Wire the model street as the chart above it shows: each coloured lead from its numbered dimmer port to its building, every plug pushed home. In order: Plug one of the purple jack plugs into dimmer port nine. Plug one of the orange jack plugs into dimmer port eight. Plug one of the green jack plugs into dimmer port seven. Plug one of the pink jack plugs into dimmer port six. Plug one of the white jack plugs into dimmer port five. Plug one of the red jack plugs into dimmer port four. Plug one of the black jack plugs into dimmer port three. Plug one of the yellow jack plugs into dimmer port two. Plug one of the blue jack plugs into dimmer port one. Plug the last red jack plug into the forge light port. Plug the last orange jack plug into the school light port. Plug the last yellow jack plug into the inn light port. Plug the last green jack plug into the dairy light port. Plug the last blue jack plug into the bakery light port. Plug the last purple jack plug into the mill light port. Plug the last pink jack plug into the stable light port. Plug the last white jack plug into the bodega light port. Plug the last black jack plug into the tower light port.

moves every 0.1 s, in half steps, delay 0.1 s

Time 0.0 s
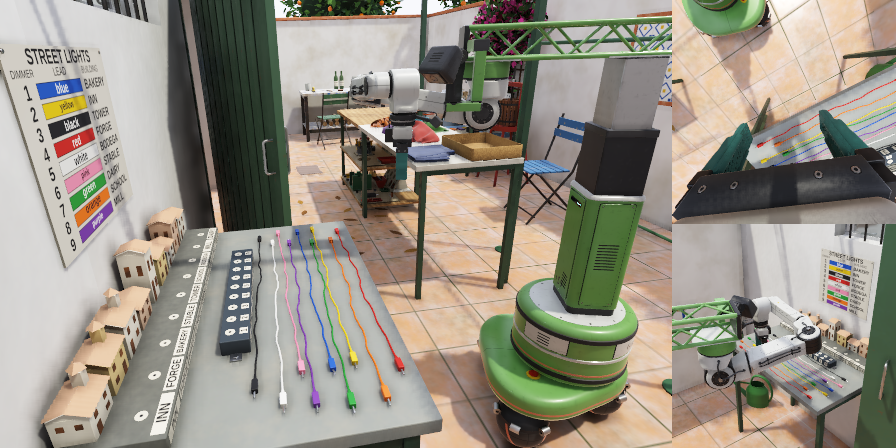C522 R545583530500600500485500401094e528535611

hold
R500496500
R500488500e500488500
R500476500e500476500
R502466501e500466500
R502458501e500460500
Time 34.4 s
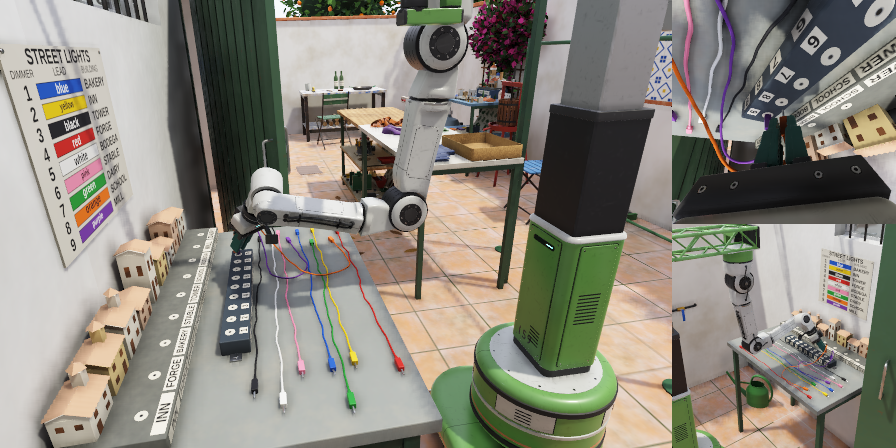C522 R432627508453582533442500418011e541594492

R500506500
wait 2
R500502500
R500506500
R500510500
R502510500
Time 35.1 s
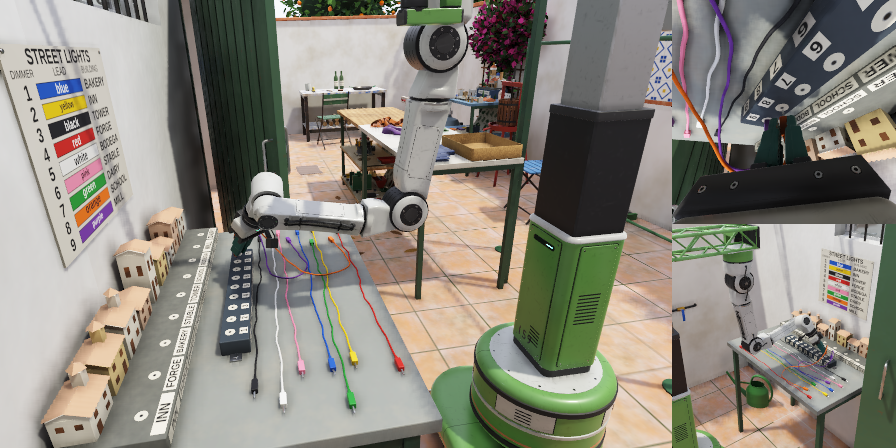C522 R432628508453582533442500418011e542594492

R502508500
R500508500
hold
hold
hold
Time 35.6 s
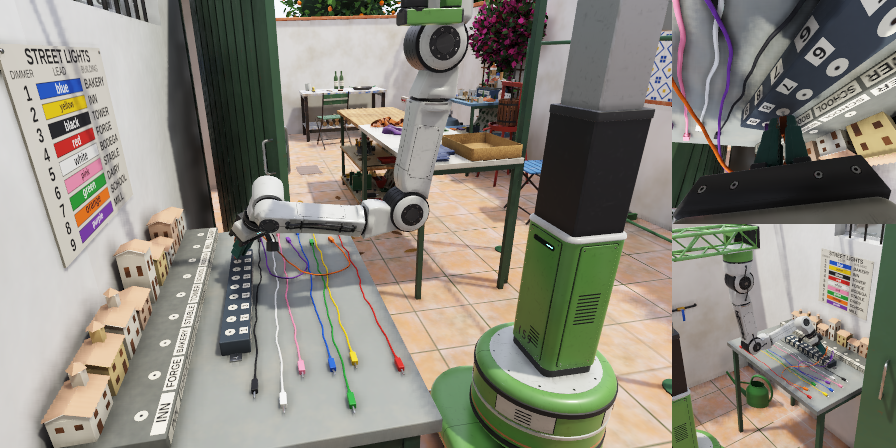C522 R432630508452581534442500418011e542594492

R500512500
R502520498
R502522498
R502524498
R502524500
R502514500
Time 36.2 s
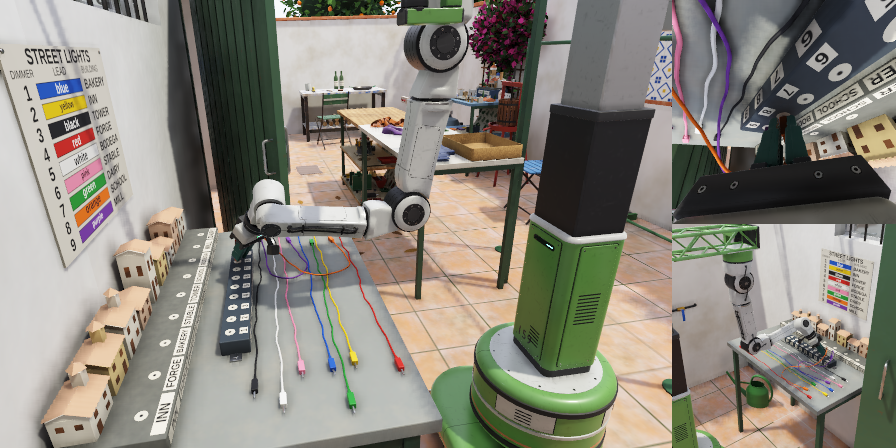C522 R432632508452580534442500419011e543594492

R502508500
R500502500
R500500500
hold
hold
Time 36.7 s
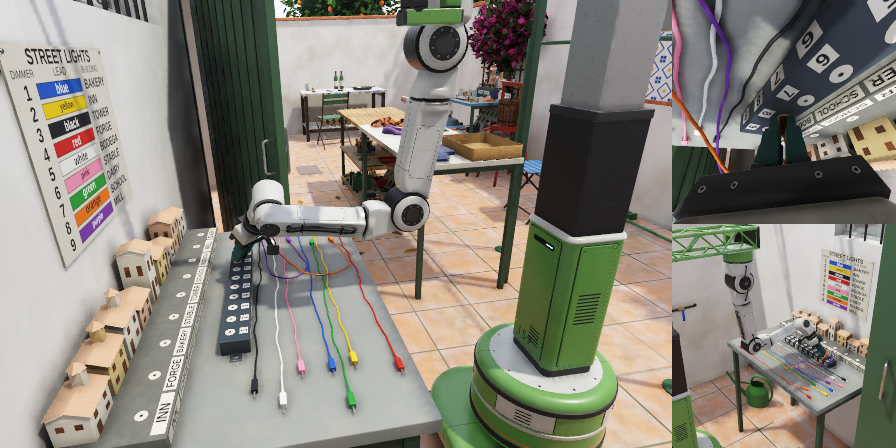C522 R432632508452581534442500418011e542594492

R502500500500500500510
hold
hold
hold
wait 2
R503482495
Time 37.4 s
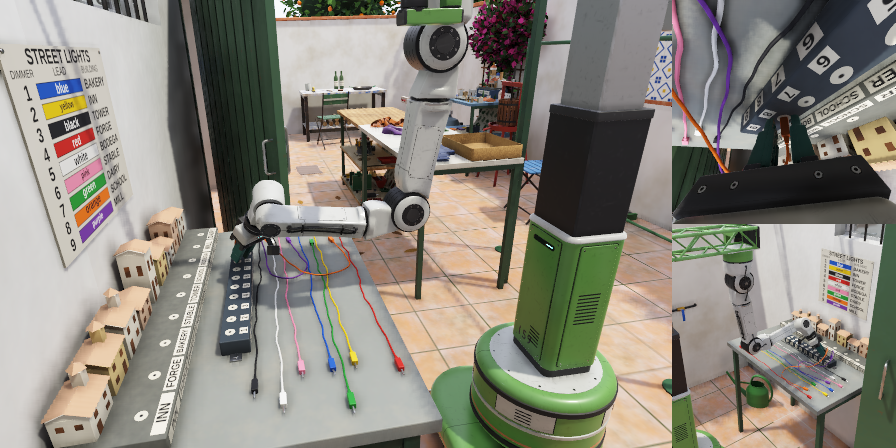C522 R432633508453581534442500418021e543594492

R513452490
R523424480496504501500
R532410471488510502500
R543414455477520506500
R555428437467528507500
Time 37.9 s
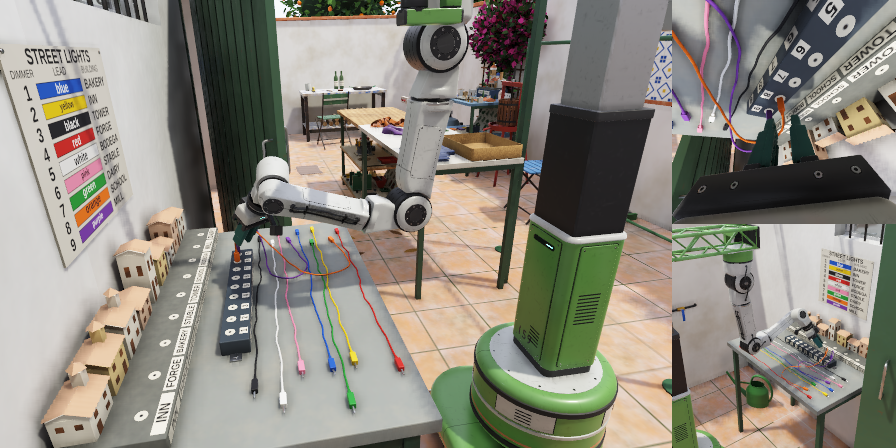C522 R439614501453583530436491423021e544594491

R562446421461528506500
R565462413456526505500
R568478404454524503500
R569488402454520501500
R571496400455516499500
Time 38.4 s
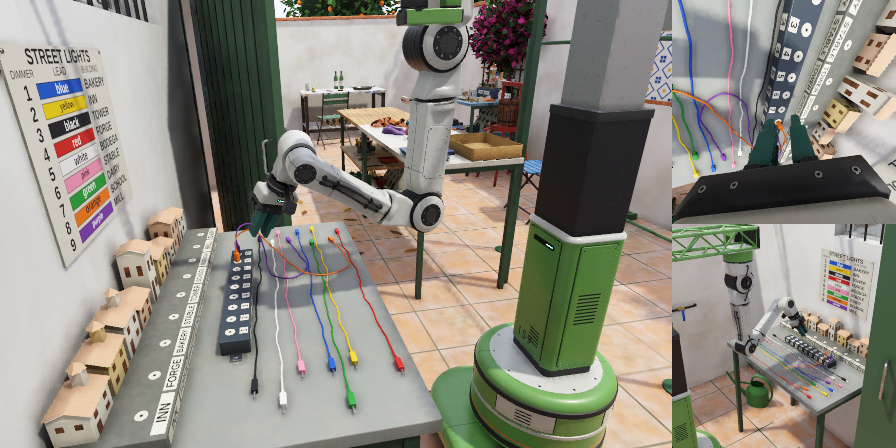C522 R456604478453588507423463449021e553595492

R571500398455512497500
R571506398454508493500
R571510398454504489500
R569512398453502487500
R568516396453500483500
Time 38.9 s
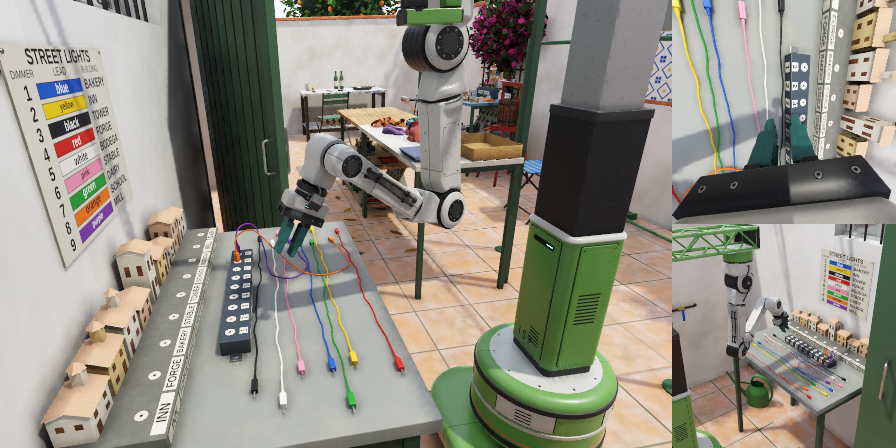C522 R475606451459587474416452473021e567594495

R568522396454498479500
R566526396455494475500
R565532398457492470500
R561538399458492466500
R557548404461492462500
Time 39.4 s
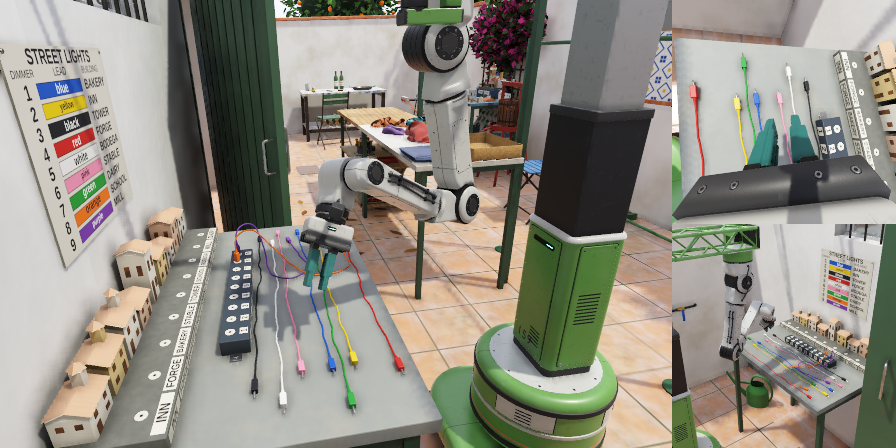C522 R490613426478579442408464485021e574593496

R550554409463492459500
R540558419467492459500
R532562432472492462500
R522562448479494469500
R512556464489496480500
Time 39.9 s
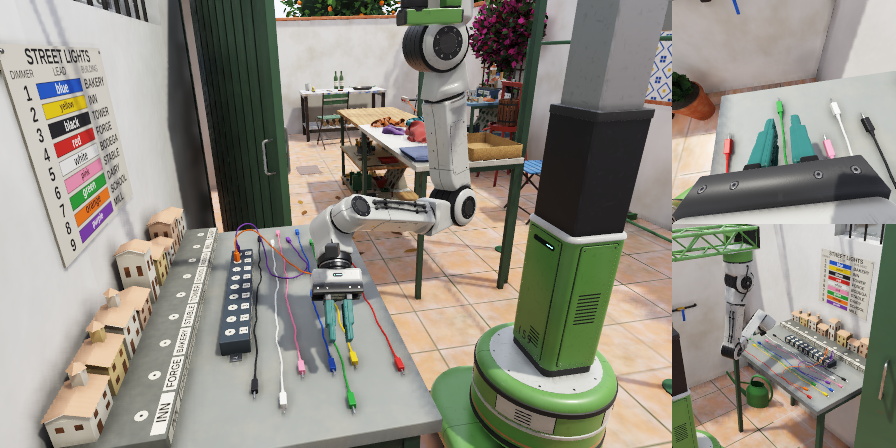C522 R502629404510560420401496485021e570594494

R505540479494498491500
R503518491
hold
R500500500
hold
R500502490
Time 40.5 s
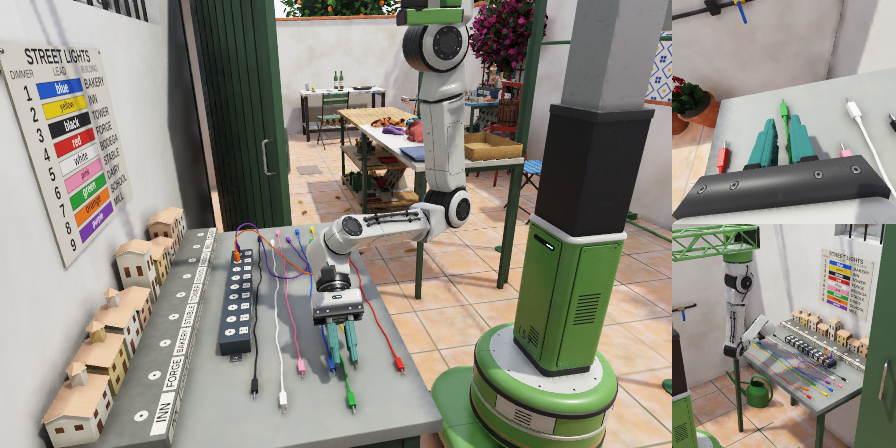C522 R503634401513557419401500484021e568594493

R504506473
R506512463
R506516463
R505518469500500500500
R504520475
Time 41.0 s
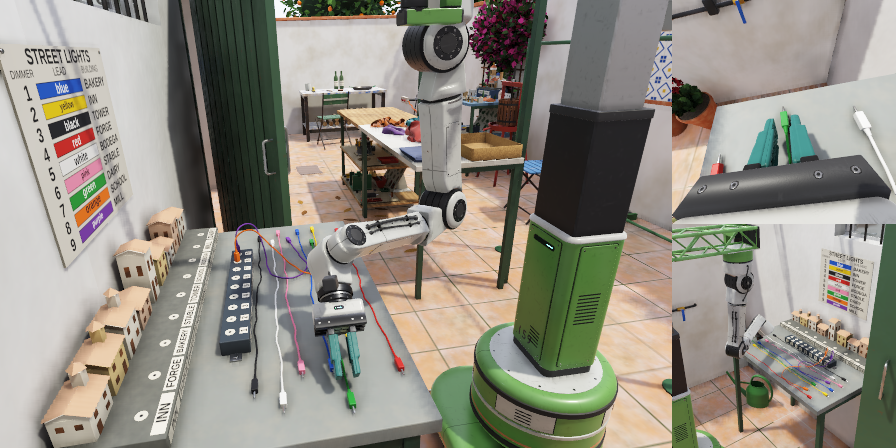C522 R504637394513557419401500484021e565595492

R503520481
R504520487
R501514494
R500506498
hold
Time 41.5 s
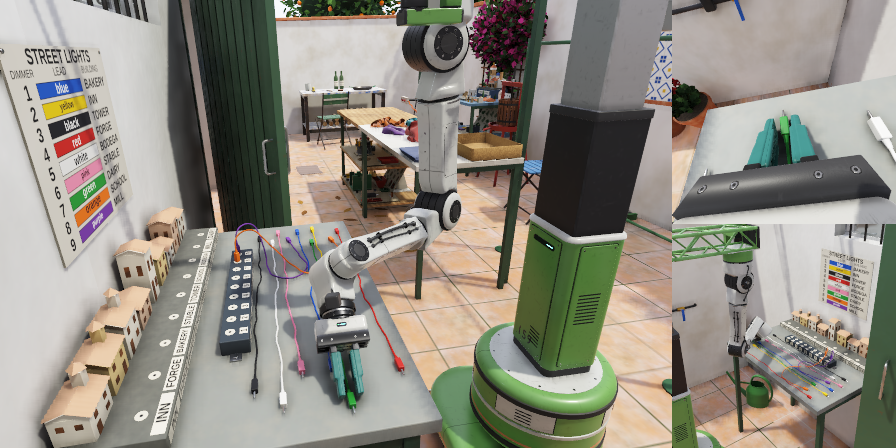C522 R505642389513557419401500484021e562595491

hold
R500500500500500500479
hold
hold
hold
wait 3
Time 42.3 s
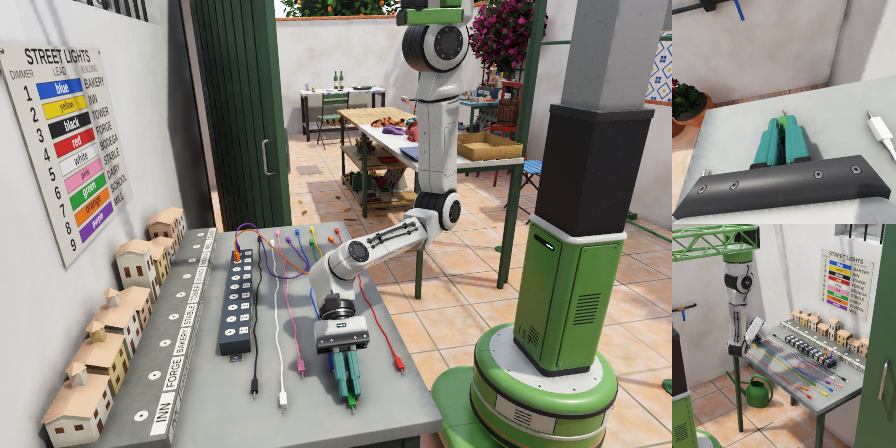C522 R505642389513557419401500484011e562595491

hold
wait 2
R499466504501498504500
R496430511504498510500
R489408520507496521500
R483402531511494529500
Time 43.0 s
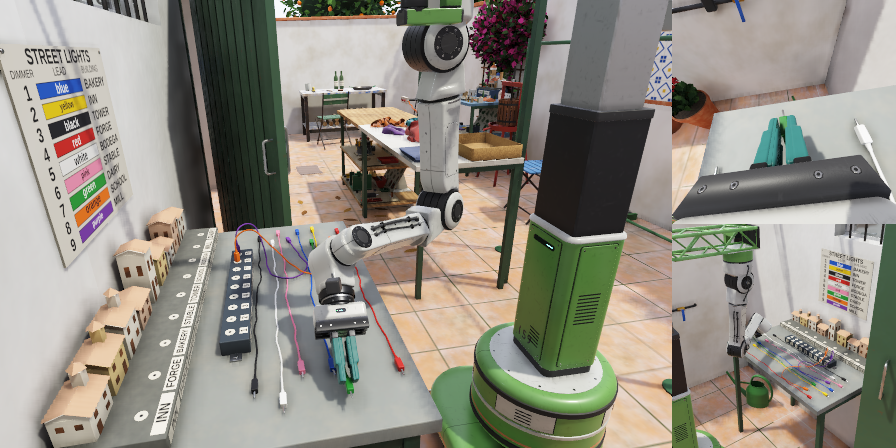C522 R504632391511559420402495483011e563595491

R473404547514494534500
R463410559516494536500
R455422570518496538500
R448432577520496539500
R445442586523498541500
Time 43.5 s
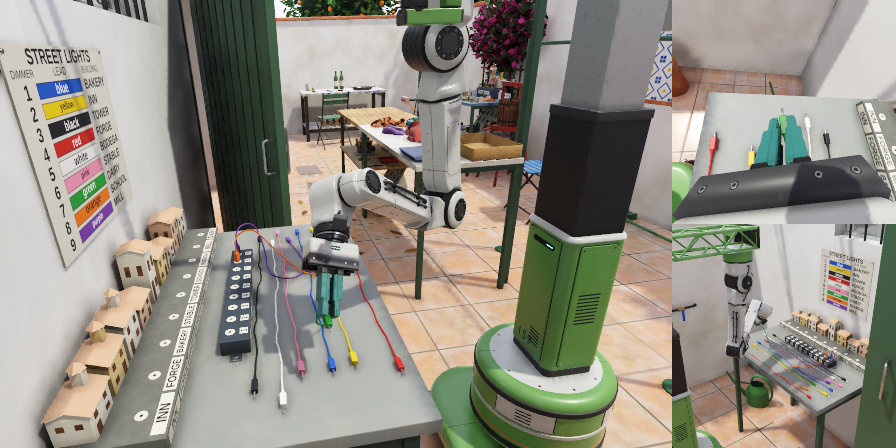C522 R495609406493571430409466476011e565595493

R440450591525498541500
R436460595527500540500
R435468600529502540500
R433476602530502538500
R431484602532504535500
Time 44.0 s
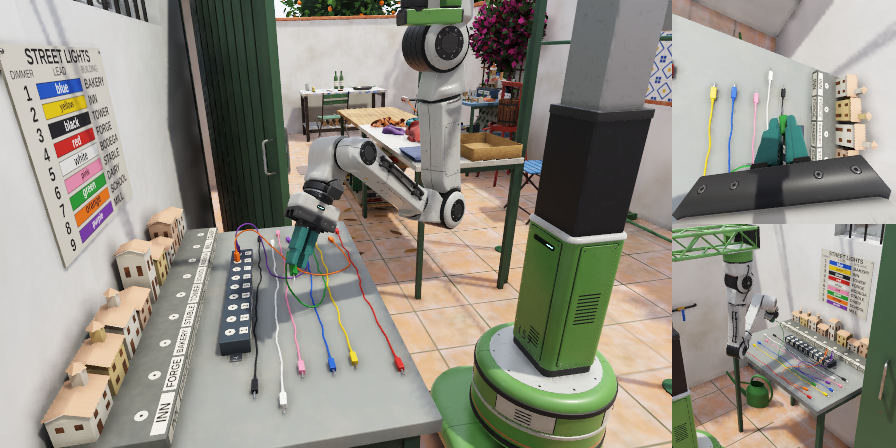C522 R479598431466578447426443464011e565595493

R430492604536506533500
R430498604539506528500
R429504602540506524500
R429512602542506520500
R431520602545506513500
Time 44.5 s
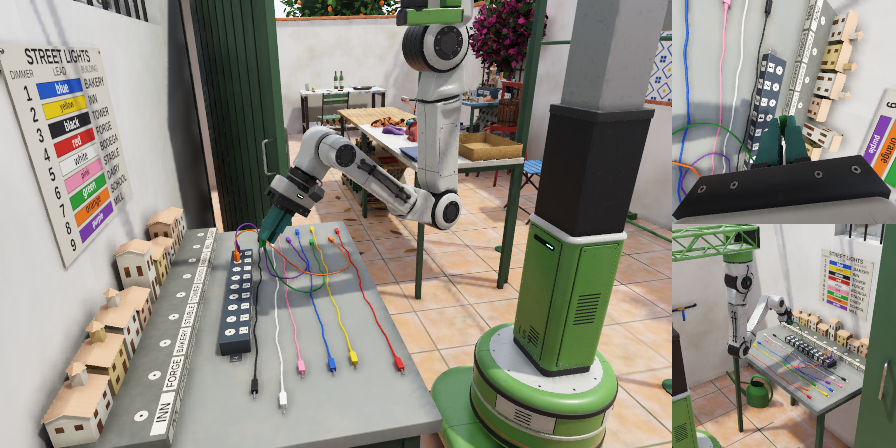C522 R460597458443579475440440447011e562595493

R431528600548506507500
R435536598551504500500
R436544593552500494500
R441556584553496488500
R449562573550492482500
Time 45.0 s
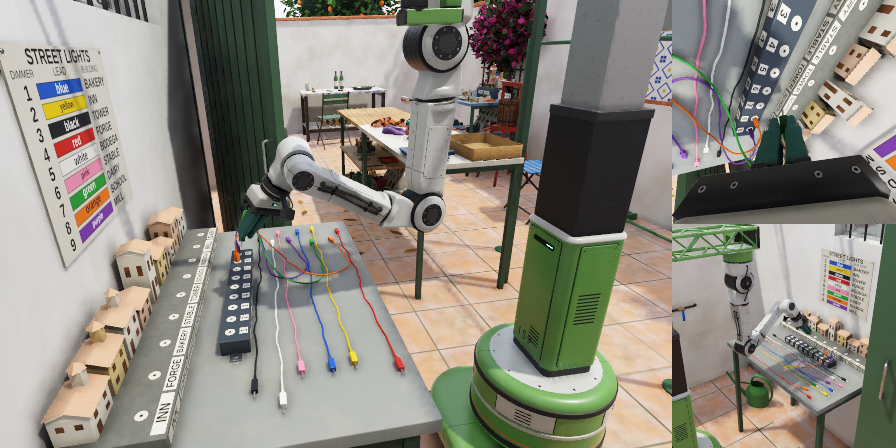C522 R441608486443581516440472425011e549595491

R461564557543492479500
R472564541533492480500
R482558525518494487500
R488550516507498495500
R495540509
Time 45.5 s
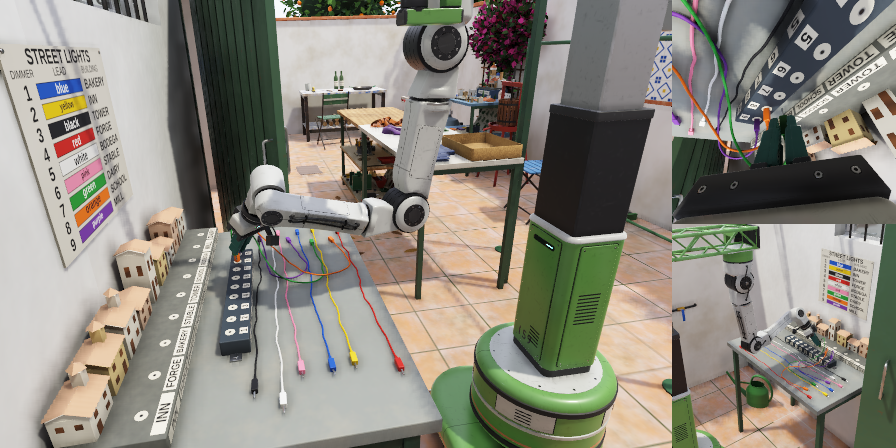C522 R434623496453582533442500418011e542594490

R499532504
R500518502
R500506500
hold
hold
R500502500
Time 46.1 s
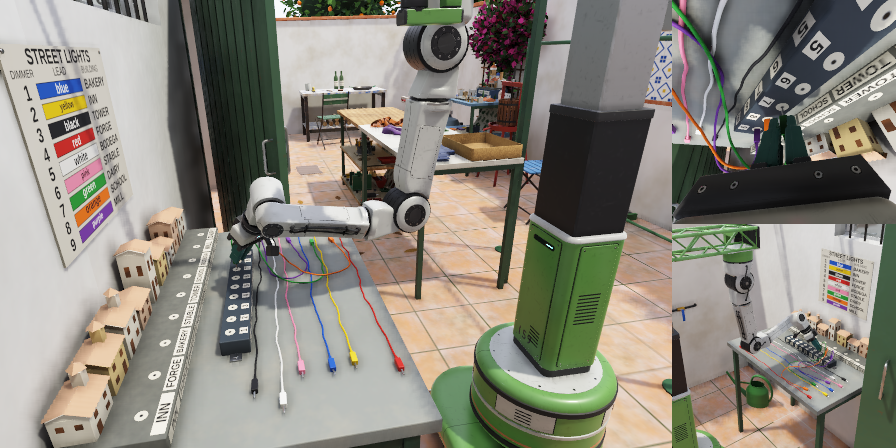C522 R434628496453582533442500419011e542594490

R500506500
R500508500
R502508500
R502510500
R500514500
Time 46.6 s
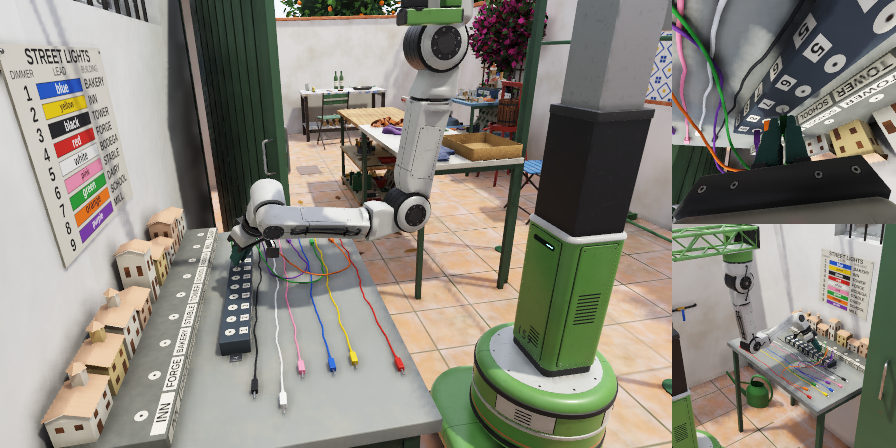C522 R434629496452581534442500419011e543594490

hold
hold
R502508500
R502502500
R502496500
R502492500
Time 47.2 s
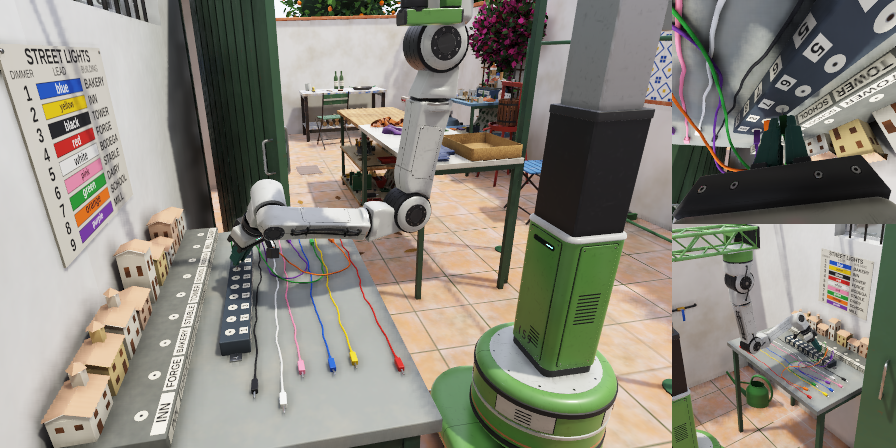C522 R434629496452581534442500419011e543594490

hold
R500496500
hold
hold
R498500502
R496500503
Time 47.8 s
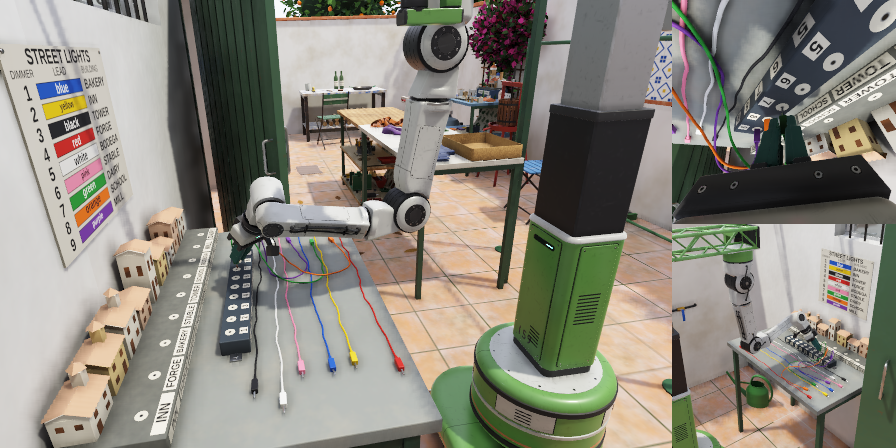C522 R434628496453582533442500419011e542594490

R496502503
R498504500
R500506500
R502508500
R502508500
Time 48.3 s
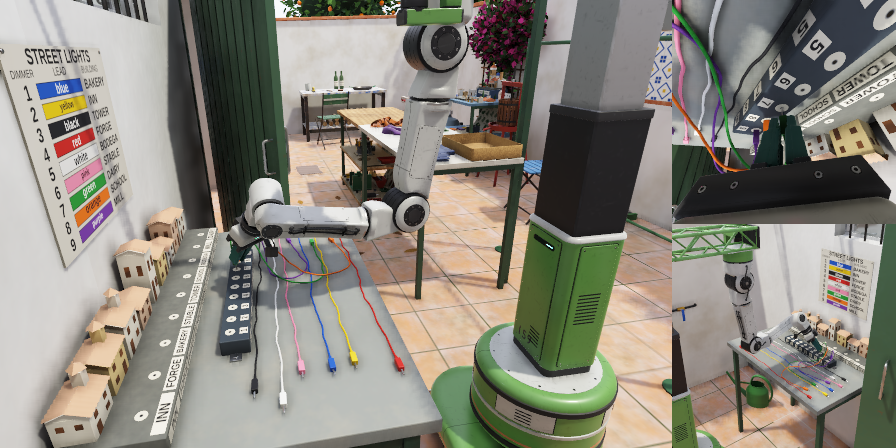C522 R433629497453582534442500419011e542594490

R502510500
hold
hold
hold
R504514497
R504522497
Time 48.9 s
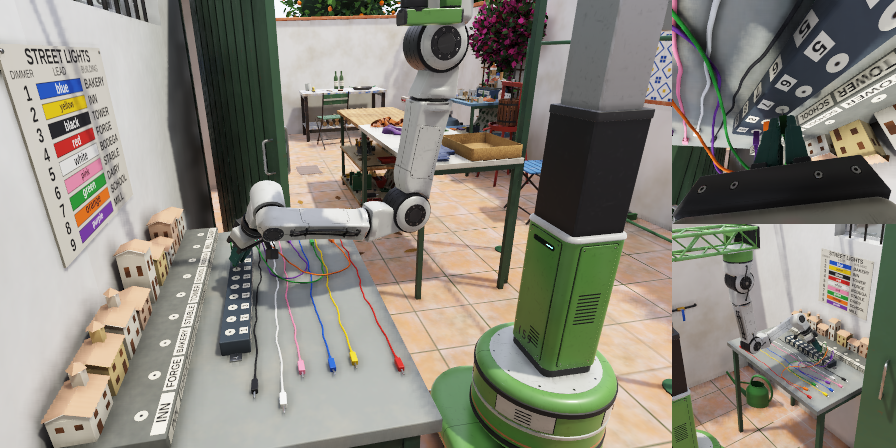C522 R433630497452581534442500419011e543594490

R504526497
R502528498
hold
hold
R502520500
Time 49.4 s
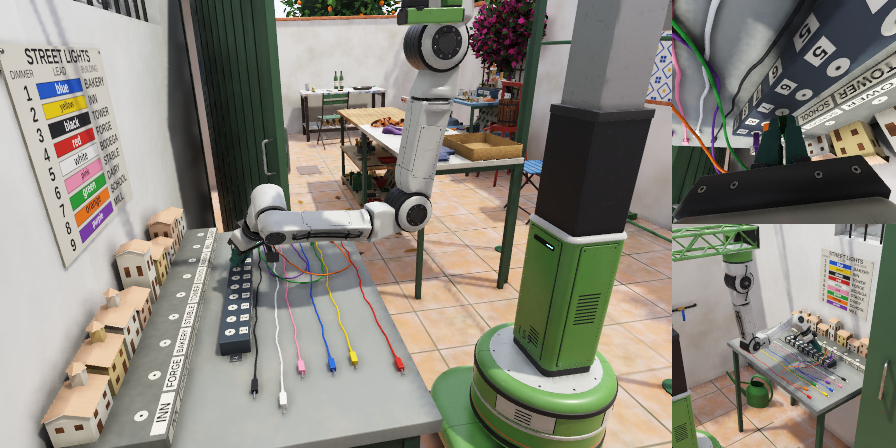C522 R433630497451580535442500419011e543594490

R502514502
hold
R502512500
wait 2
R502510500
R504508497
R506508497
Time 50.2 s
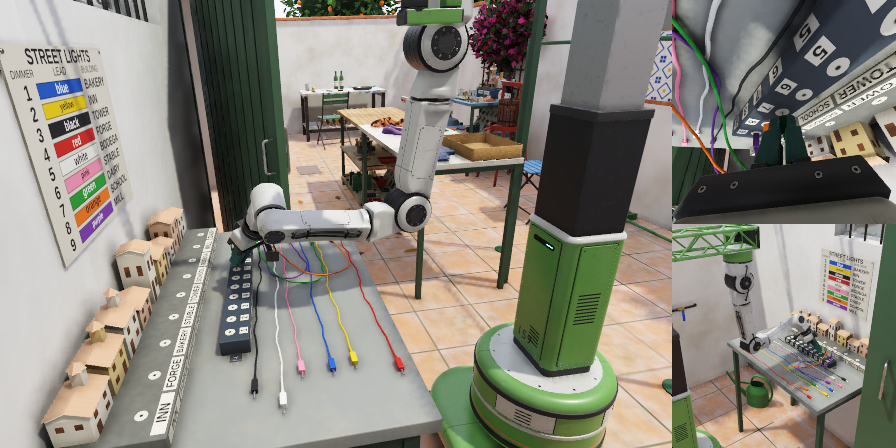C522 R433630497452581534442500419011e543594490

R507508495
R507510495
R507510495
R507510495
hold
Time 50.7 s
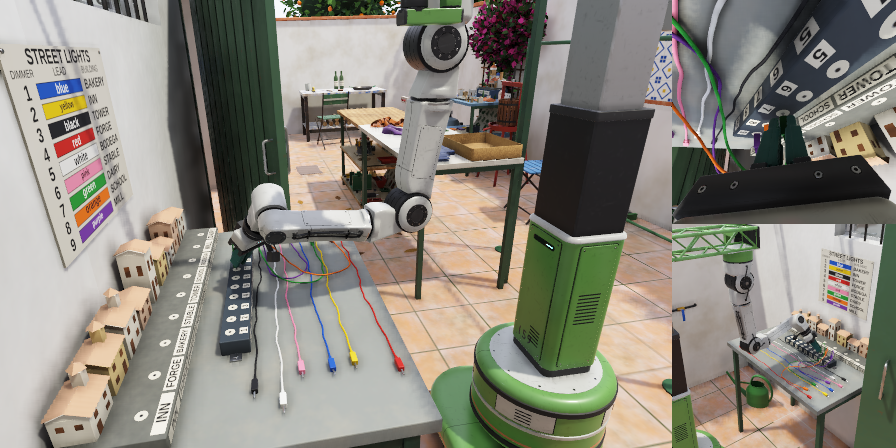C522 R434631496452580534442500419011e544594491

R504506497
R502504498
R502502498
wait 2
R502510498
R504516497
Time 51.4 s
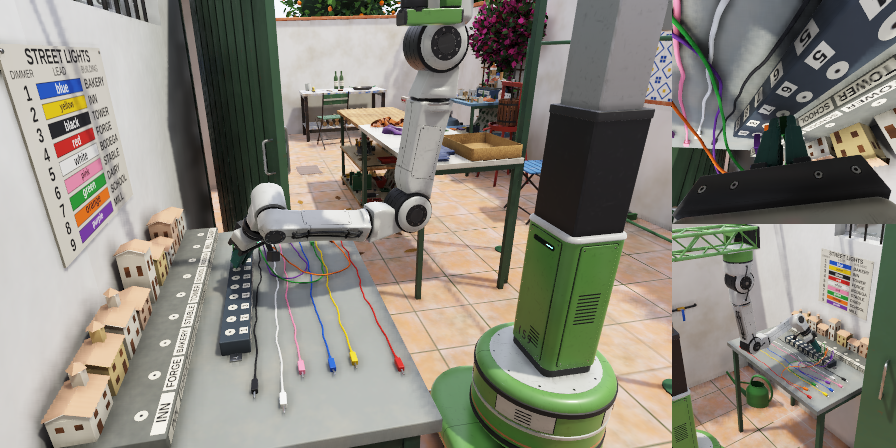C522 R434631496452581534442500419011e543594490

R504522497
R504526497
R504524497
hold
R502510498
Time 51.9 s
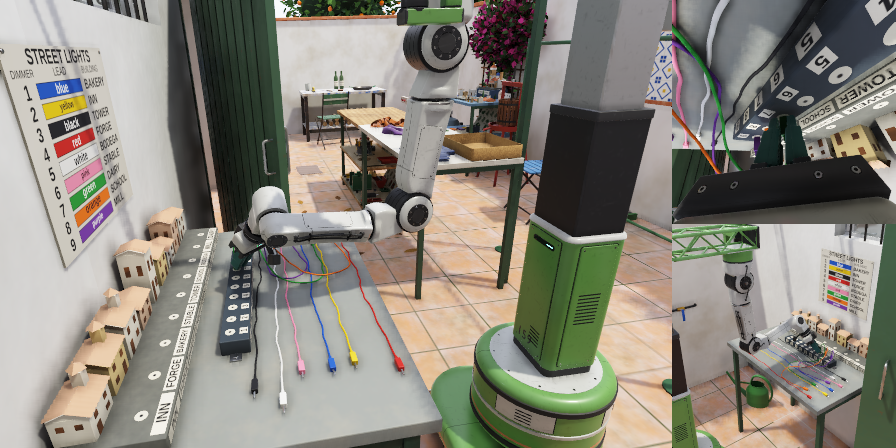C522 R434632496451580535442500419011e544594491

R502504500
hold
R502502500
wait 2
R502502498500500498510
hold
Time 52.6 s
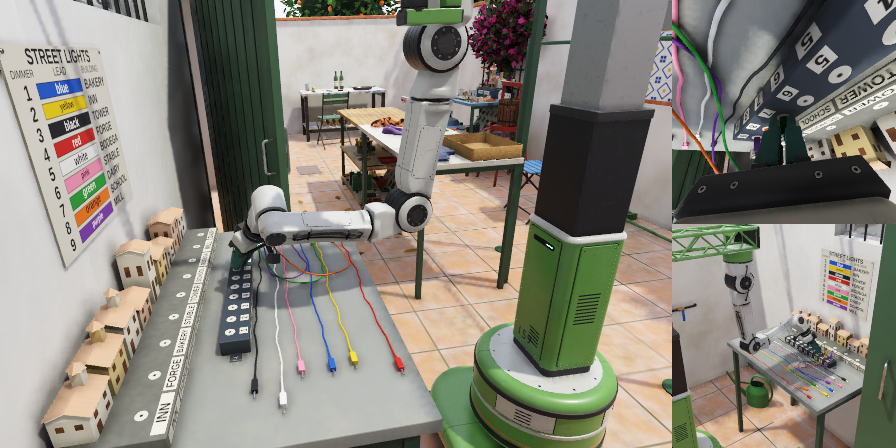C522 R434632496452581534442500419011e543594490

hold
hold
R500500500
hold
R504482497
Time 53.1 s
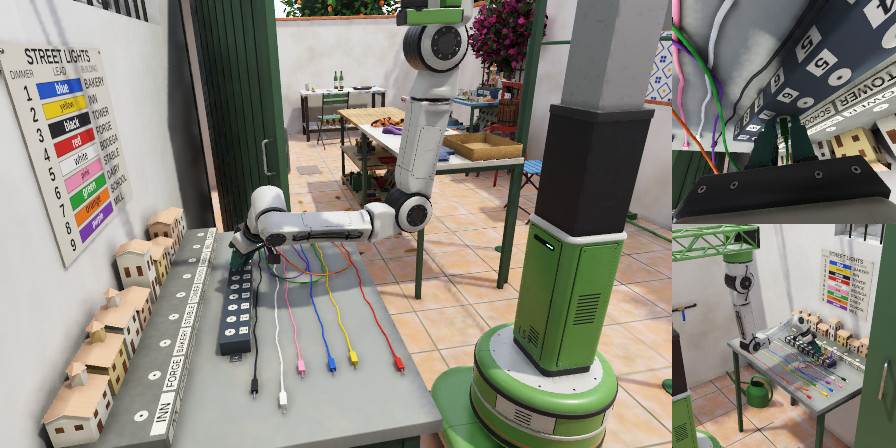C522 R434633496453581534442500419021e543594490

R513454492
R521428482494502501500
R527416477483506505500
R530418471470508505500
R533430464458510505500
